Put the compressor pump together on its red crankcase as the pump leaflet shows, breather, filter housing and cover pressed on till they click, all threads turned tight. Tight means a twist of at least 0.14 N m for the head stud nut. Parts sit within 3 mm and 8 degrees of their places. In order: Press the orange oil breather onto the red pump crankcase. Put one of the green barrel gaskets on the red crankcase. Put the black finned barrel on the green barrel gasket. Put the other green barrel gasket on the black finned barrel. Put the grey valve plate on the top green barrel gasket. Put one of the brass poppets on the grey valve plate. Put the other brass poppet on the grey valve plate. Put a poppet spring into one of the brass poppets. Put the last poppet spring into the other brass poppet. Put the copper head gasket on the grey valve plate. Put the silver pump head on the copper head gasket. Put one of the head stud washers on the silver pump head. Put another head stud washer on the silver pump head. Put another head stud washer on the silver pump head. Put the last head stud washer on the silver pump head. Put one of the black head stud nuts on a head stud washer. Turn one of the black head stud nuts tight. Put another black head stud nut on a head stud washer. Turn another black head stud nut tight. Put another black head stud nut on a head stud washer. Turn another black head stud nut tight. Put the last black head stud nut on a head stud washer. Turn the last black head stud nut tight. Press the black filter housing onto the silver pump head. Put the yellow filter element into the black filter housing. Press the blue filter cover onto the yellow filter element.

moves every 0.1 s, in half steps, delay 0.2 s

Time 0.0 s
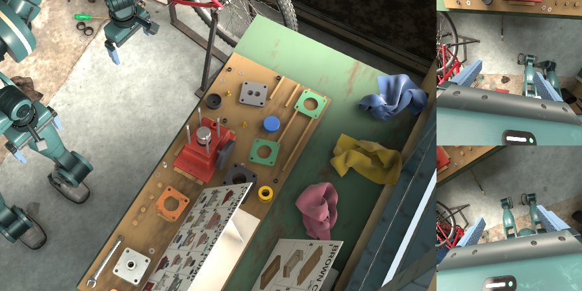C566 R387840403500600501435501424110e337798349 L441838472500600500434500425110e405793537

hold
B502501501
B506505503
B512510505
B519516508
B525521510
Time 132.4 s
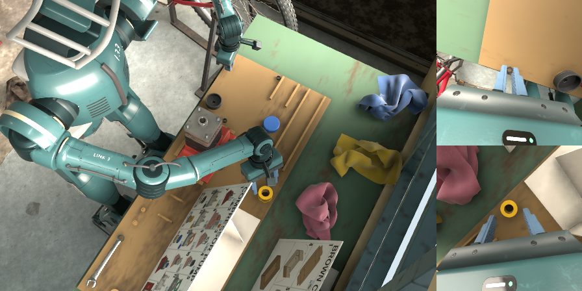C566 R533904396512597478413500451058e459836377 L510909501501600499462500407012e481830567

Re502500501 L544406417496500493500e564480455
L538412405495500490500e571466440
L530416396495500488500e576464431
L516424392495500490500e570462423
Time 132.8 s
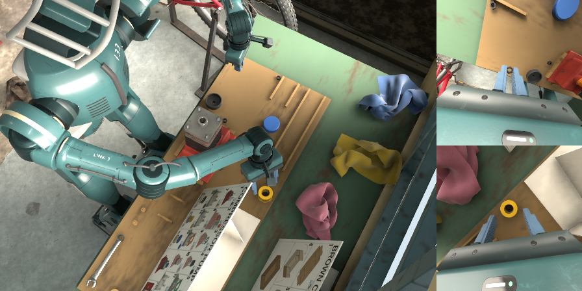C566 R533904396512597478413500451058e459836377 L518889485505600496462499407012e493826558

L504426386493500489500e565460417
L489430386493500488500e558458413
L473434385493500489500e552456407
L457442387493502489500e542452398
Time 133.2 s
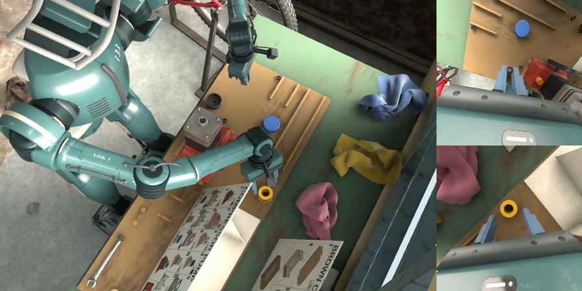C566 R533904396512597479413500451058e459836377 L519873462513599493462498407012e506818541

L447446392493502489500e532452397
L437460405494500492500e522456400
L434476421495500494500
L448496444
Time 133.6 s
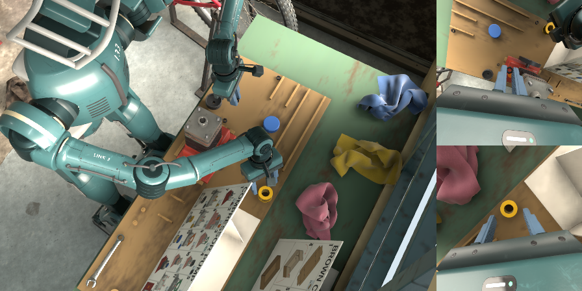C566 R533904396512597479413500451058e459836377 L508862441520597489462498408012e514808520

L468510469
R500500500 L485512487
hold
hold
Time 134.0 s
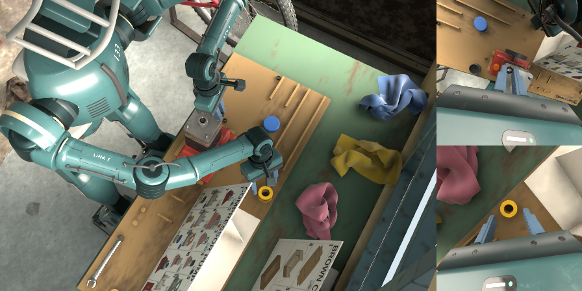C566 R533904396512597479413500451058e459836377 L501863433521597488462497408012e515806509

hold
L494510506498500501500
L489522509
L491526508
L497522503
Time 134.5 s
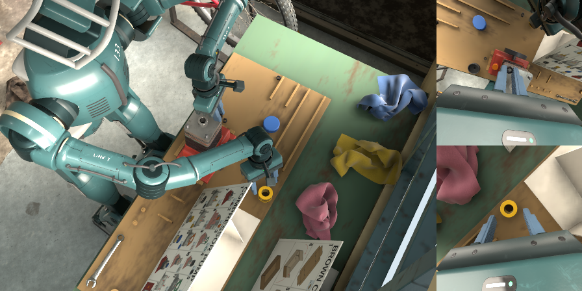C566 R533904396512597479413500451058e459836377 L500864433521597487461496408012e515807510

L500512500
L500504500
hold
hold
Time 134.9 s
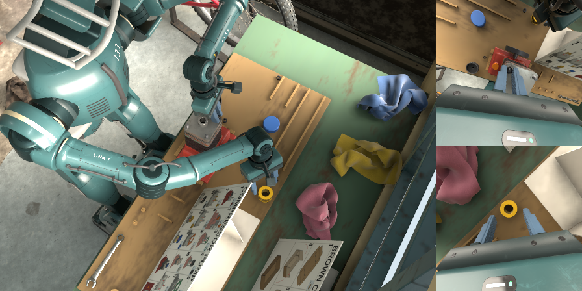C566 R533904396512597479413500451058e459836377 L499868434521597487461496408012e516809510

L500504500
L501508502500500500513
hold
hold
hold
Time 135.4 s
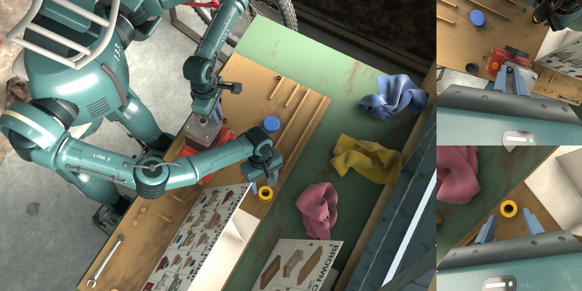C566 R532904396512597479413500451058e459836377 L499869434521597487461496408023e516809510

hold
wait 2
L500492500499500502500
L500484500501498504500
L500486500508488515500
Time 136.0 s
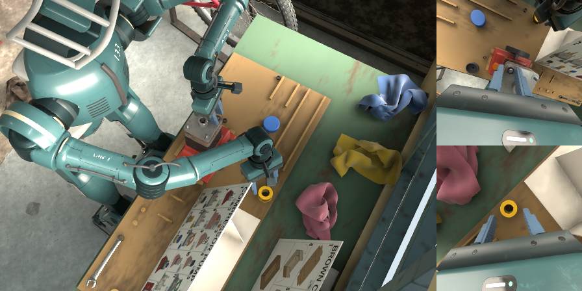C566 R533904396512597479413500451058e459836377 L499868434520597487461496408025e516809510

L501494498513480527500
L502500499516478530500
L502502501513480525500
L500510500509488513500e502500488
